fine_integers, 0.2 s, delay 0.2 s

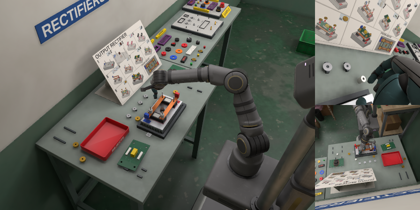R 573 -91 99, 0 0 -100, 62 -79 0, 18, tips 14 18 90, 14 60 92, 5 37 62. Base. Camera 65 777 1032, 35 -62 -71, -87 -49 0
57305,-9118,9929,-29677,-10213,-29,1774,1397,1824,9039,1383,6034,9164,516,3683,6202,0,0,0

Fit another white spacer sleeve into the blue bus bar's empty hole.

60515,-17157,3489,-31082,-4551,-37,1830,1406,1795,9021,1440,6040,9192,517,3709,6211,-17,2,0
